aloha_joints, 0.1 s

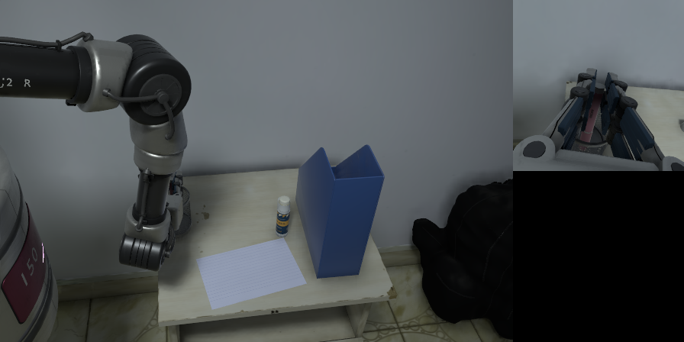R joints -25 102 92 -52 -83 168, 343 368 130, 18 95 -27, 98 -19 0, 14. Torso joints 54. Camera 389 -463 872, 13 75 -65, 99 -15 3
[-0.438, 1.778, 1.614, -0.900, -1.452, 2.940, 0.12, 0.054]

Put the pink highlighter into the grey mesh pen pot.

[-0.437, 1.789, 1.599, -0.901, -1.443, 2.941, 0.25, 0.054]
